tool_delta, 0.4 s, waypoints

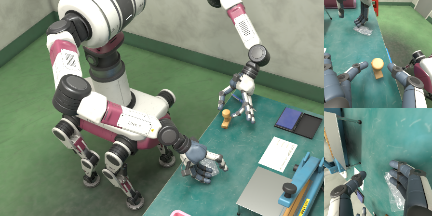R 36 1224 946, 63 77 -14, -75 64 17, 55, tips 0 -37 145, 23 35 147, 0 35 147, -23 35 147. L 106 1202 1211, -57 61 -55, -70 0 72, 45, tips 0 32 145, 23 -102 129, 0 -31 146, -23 -101 131. Camera 1268, -8 69 72, 99 12 0

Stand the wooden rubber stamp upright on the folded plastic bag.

R500500500500499499499t500500500i500500500m500501500r500500500 L500500507500500500501t500501500i500500500m500499500r500498499
